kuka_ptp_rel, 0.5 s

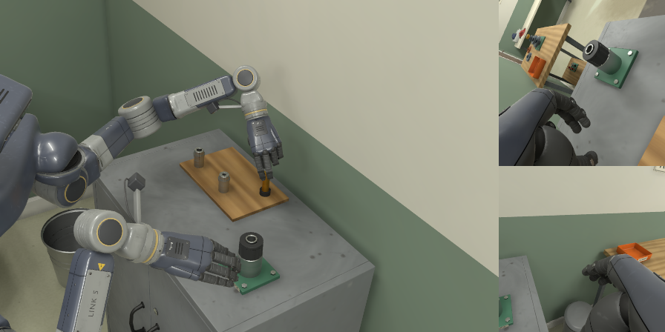R joints 29 93 -40 106 66 -97 74, 474 -39 278, 17 50 -85, 98 -2 18, 96, tips 15 -12 123, 21 106 124, 4 106 125, -13 107 122, -28 104 102. L joints 66 96 -64 53 115 -95 -81, 531 444 160, 24 8 -97, -32 95 0, 31, tips 15 -24 124, 24 -70 125, 6 -70 125, -10 -40 66, -22 -39 60. Torso joints 496. Base. Camera 630 -848 1079, -9 81 -58, 99 15 6

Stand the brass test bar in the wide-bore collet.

R: PTP_REL {A1 0.02, A2 -0.04, A3 0.00, A4 -0.02, A5 0.00, A6 0.03, A7 -0.05}
L: PTP_REL {A1 6.60, A2 -4.92, A3 0.69, A4 0.98, A5 -8.13, A6 10.20, A7 1.94}
L: GRIP(31.8)
